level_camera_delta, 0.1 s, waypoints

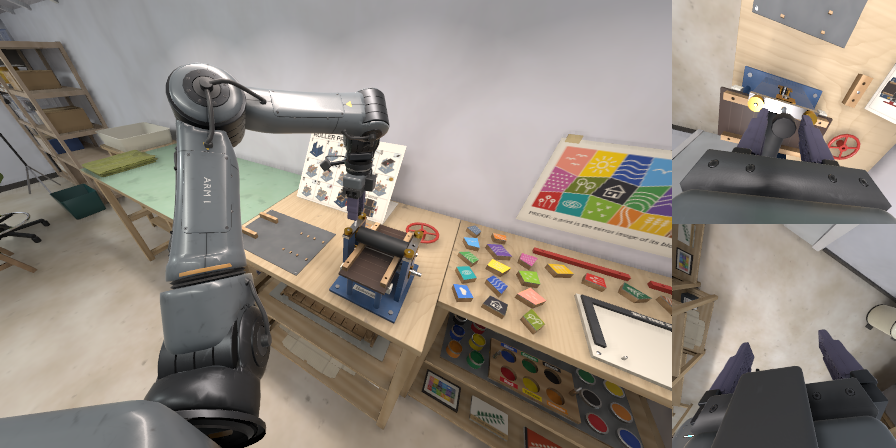R 298 342 -384, 0 100 0, 12 0 -99, 94. L 58 365 557, 0 100 0, 41 0 91, 44. Base. Head 83 36. Camera 602, 0 59 80, 100 0 0

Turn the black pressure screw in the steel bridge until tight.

L500500500500500500478 B500500500 E500500
